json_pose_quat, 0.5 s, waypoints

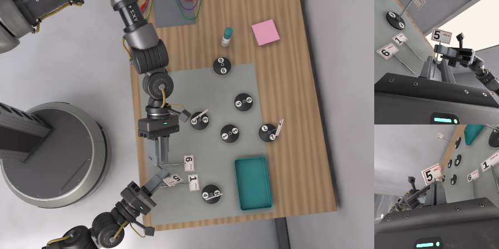R 572 321 133, 11 99 -10, 43 -13 -89, 3. L 536 345 130, 59 -71 -38, -37 -65 66, 22. Camera 623 359 1037, -10 12 -99, 78 63 0
{"right": {"position": [0.572, 0.321, 0.133], "rotation": [0.645, -0.729, -0.128, -0.189], "gripper": 0.003}, "left": {"position": [0.536, 0.345, 0.130], "rotation": [0.415, 0.829, -0.034, 0.373], "gripper": 0.022}}

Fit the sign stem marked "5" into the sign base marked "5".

{"right": {"position": [0.570, 0.317, 0.134], "rotation": [0.640, -0.716, -0.170, -0.223], "gripper": 0.000}, "left": {"position": [0.535, 0.443, 0.177], "rotation": [0.326, 0.856, -0.025, 0.400], "gripper": 0.062}}
